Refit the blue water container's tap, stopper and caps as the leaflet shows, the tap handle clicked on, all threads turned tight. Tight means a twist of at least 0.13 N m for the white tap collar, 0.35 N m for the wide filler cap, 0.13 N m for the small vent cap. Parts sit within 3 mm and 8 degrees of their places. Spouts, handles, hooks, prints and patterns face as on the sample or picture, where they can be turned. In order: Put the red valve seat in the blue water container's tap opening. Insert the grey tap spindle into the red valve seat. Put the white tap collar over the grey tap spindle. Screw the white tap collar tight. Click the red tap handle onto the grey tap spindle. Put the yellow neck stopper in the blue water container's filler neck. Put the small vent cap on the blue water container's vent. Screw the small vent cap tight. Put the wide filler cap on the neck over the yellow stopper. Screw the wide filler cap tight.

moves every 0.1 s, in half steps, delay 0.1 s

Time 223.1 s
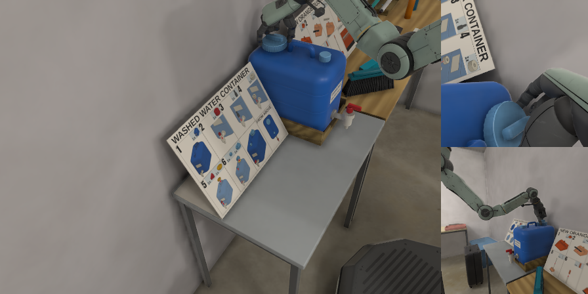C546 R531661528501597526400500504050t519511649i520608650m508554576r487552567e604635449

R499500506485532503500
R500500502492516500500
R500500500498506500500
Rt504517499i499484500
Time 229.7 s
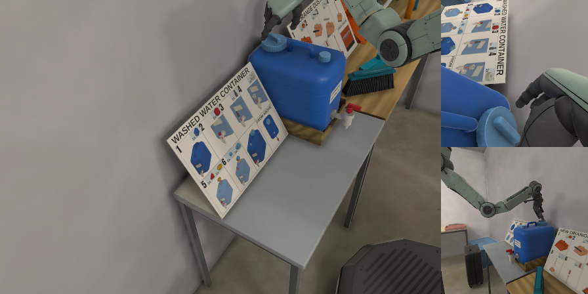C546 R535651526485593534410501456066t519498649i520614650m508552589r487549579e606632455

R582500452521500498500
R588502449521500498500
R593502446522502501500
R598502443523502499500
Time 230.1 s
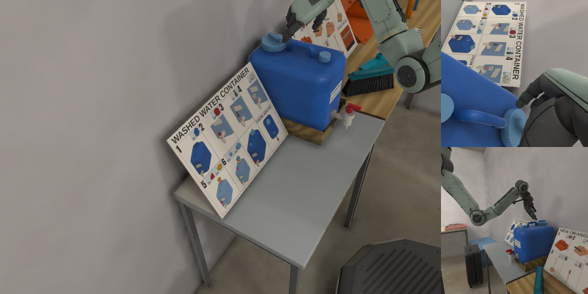C546 R552650516485586548410508457066t519498649i520614650m508552589r487549579e616644441

R600502441523500499500
R600502443525500499500
R593502446523500499500
R584502452521500498500
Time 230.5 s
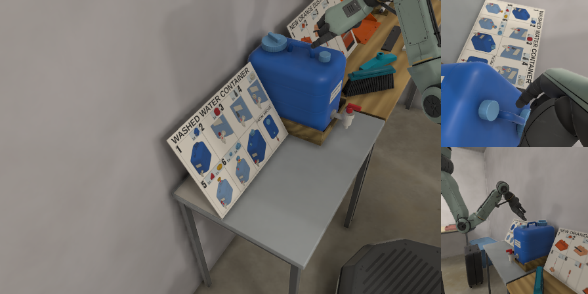C546 R574650504484575564410515460066t519498649i520614650m508552589r487549579e629655421

R562502466515502499500
R539502480509502498500
R518502492
hold
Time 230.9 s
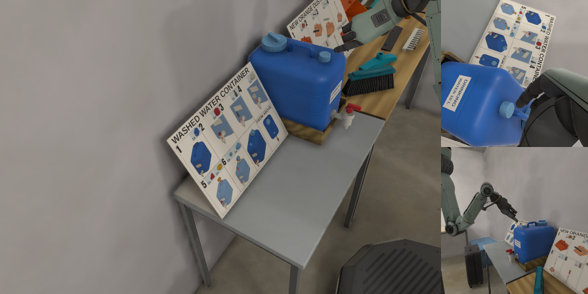C546 R588649495485567573410521462066t519498649i520614650m508552589r487549579e635658406

R500502500500500500500
hold
hold
hold
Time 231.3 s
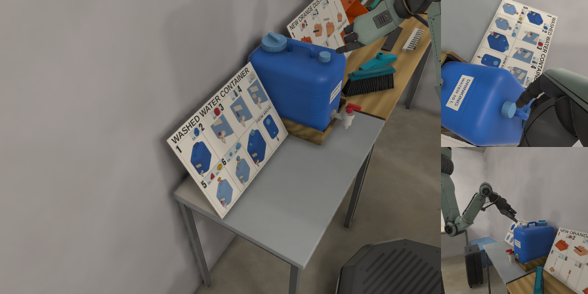C546 R588649495485567573410521462066t519498649i520614650m508552589r487549579e636658406

hold
hold
hold
hold
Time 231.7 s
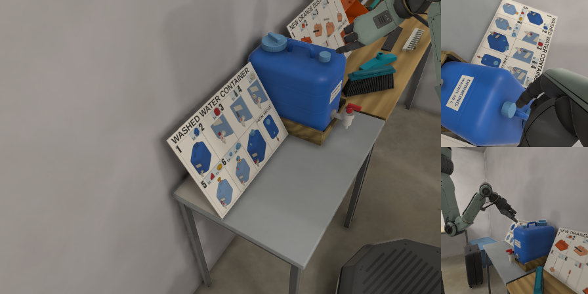C546 R588649495485567573410521462066t519498649i520614650m508552589r487549579e636658406

hold
hold
hold
hold
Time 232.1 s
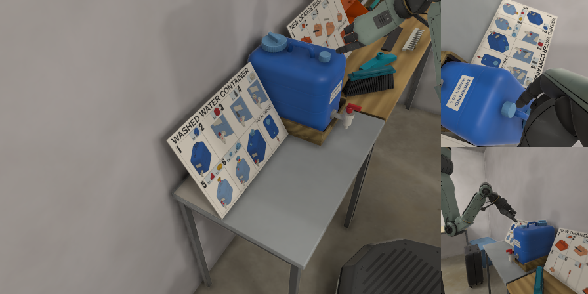C546 R588649495485567573410521462066t519498649i520614650m508552589r487549579e636658406

done
